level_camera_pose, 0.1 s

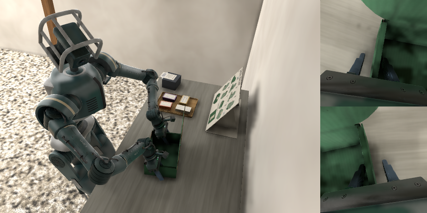R 33 1113 856, 42 90 -14, -15 -9 -98, 46. L 73 1114 1106, 44 90 -1, -17 7 -98, 46. Base. Camera 1136, 1 62 79, 100 -2 0
R508778464542590486485491402046 L518778527544590499483507402046 B500500500

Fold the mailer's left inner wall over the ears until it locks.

R508782462542588477484482403046 L518782529547588507484517403046
